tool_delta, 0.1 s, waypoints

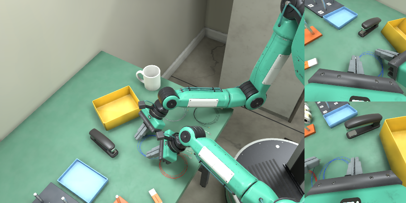R -118 1037 659, -62 69 -37, -52 0 86, 2. L -67 1009 558, -73 68 6, 8 0 100, 1. Camera 1053, -5 78 63, 100 6 0

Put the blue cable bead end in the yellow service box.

R529502473509499491498 L516500486493500506499
